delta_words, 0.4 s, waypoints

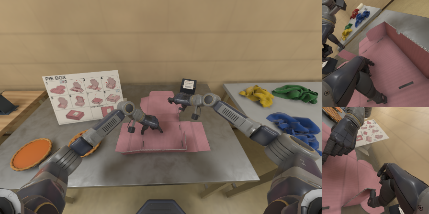R 89 513 519, -22 90 38, -84 -37 38, 29, tips 17 16 107, 16 78 107, 6 44 75, -10 40 66, -22 39 60. L -50 599 384, 1 100 1, -100 1 -9, 71, tips 15 13 122, 15 -103 125, 6 -44 74, -10 -40 66, -22 -39 60. Base. Head 0 45. Camera 612, 0 71 71, 100 0 0

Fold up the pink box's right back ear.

R left 45 down 21 away 1 tipnear 2 tipright 5 open 1t499499500i500500500m500500500l500500500 L left 1 down 12 near 2 cw 1 tipleft 1 close 15t499495501i503511503m500500501r500500500l500500500 B500500500
